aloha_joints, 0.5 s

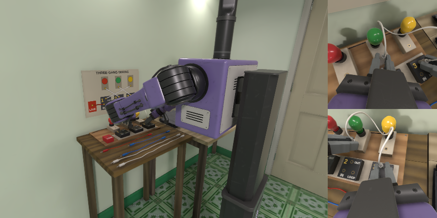R joints 62 48 89 99 -144 -49 78, 609 -164 57, 70 19 -69, 26 -97 0, 18. L joints 63 9 98 55 -115 -38 24, 684 -52 58, 55 -45 -70, -63 -77 0, 18. Torso joints 805. Base. Camera -232 648 498, 62 -73 -29, -75 -66 3
[1.093, 0.154, 1.704, 0.962, -2.004, -0.657, 0.419, 0.19, 1.081, 0.840, 1.551, 1.722, -2.508, -0.847, 1.358, 0.19, 0.805, 0.000, 0.000, 0.000]

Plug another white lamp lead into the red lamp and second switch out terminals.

[1.109, 0.298, 1.714, 1.215, -2.005, -0.838, 0.532, 0.27, 1.143, 0.926, 1.525, 1.872, -2.369, -0.956, 1.294, 0.26, 0.805, 0.000, 0.000, 0.000]
